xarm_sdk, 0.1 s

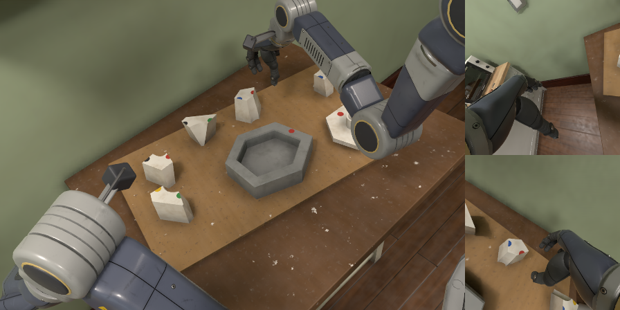R 485 -521 113, 0 0 -100, 80 -60 0, 56, tips 15 11 124, 24 82 125, 6 82 125, -10 41 66, -22 39 60. L 523 174 265, 0 0 -100, -100 0 0, 96, tips 15 12 123, 21 -106 124, 4 -106 125, -13 -107 122, -28 -104 102. Base. Camera 184 305 755, 33 -61 -72, -93 -33 -14
right.set_servo_cartesian([485.3, -520.9, 112.7, -179.9, 0.1, 53.1])
right.set_gripper_position(496)
right.move_thumb(15.1, 11.3, 124.3)
right.move_index(23.6, 82.5, 125.3)
right.move_middle(5.9, 82.2, 125.2)
right.move_ring(-10.1, 40.6, 65.9)
right.move_little(-21.6, 39.4, 59.8)
left.set_servo_cartesian([522.9, 173.6, 265.4, 179.9, 0.0, -90.0])
left.set_gripper_position(850)
left.move_thumb(15.0, 12.0, 123.1)
left.move_index(21.1, -105.7, 124.2)
left.move_middle(4.0, -106.2, 125.3)
left.move_ring(-12.6, -106.9, 121.5)
left.move_little(-28.2, -104.4, 102.2)
base.move(0.0, 0.0, 0.0)

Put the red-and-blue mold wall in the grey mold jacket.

right.set_servo_cartesian([487.6, -519.8, 112.7, -179.9, 0.1, 53.1])
right.set_gripper_position(495)
right.move_thumb(15.3, 11.4, 124.2)
right.move_index(23.6, 82.6, 125.3)
right.move_middle(5.9, 82.4, 125.2)
right.move_ring(-10.2, 40.9, 66.0)
right.move_little(-21.4, 39.5, 59.9)
left.set_servo_cartesian([523.0, 173.5, 265.3, 179.9, 0.0, -90.0])
base.move(-0.2, 0.1, 0.0)
